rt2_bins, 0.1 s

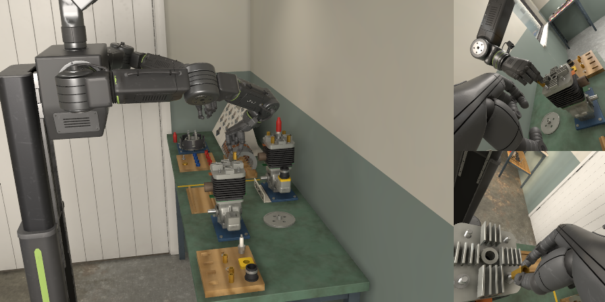R 514 35 251, -2 -1 -100, -80 60 1, 3, tips 14 28 105, 14 49 106, 6 38 54, -8 36 48, -18 35 43. L 447 228 313, 12 -29 -95, -35 88 -31, 18, tips 14 -18 90, 14 -60 91, 5 -36 62, -8 -34 55, -18 -32 50. Base. Camera 230 -1392 776, 17 93 -34, 98 -18 -2

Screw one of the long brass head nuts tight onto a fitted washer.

0 128 128 126 129 128 128 254 128 128 128 128 128 128 128 128 128 128 128 128 128 128 128 128 128 128 128 128 128 197 128 128 128 128 128 128 128 128 128 128 128 128 128 128 128 128 128 128
